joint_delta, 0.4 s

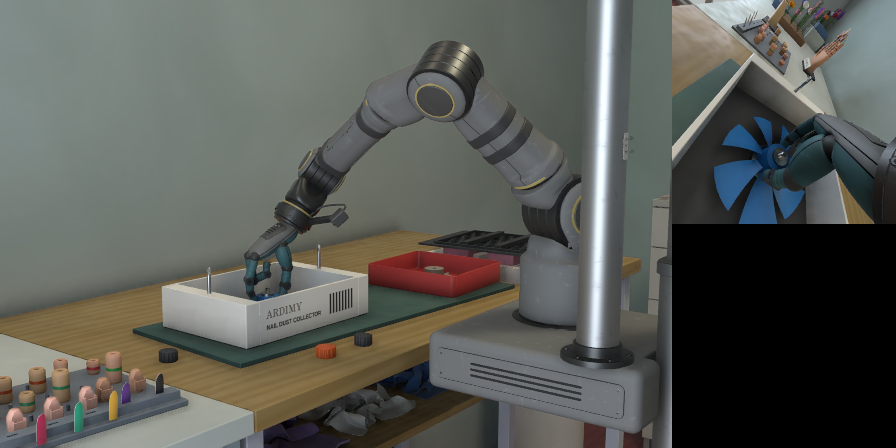R joints 117 -42 119 107 86 62 -107, 472 195 50, 0 -1 -100, 38 92 -1, 21, tips 13 16 104, 13 63 105, 5 37 53. Torso joints 457. Base. Camera -517 1225 385, 63 -76 -15, -77 -63 -1

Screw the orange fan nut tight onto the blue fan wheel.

R459550444483431527565509t500493500i500507500m500499508
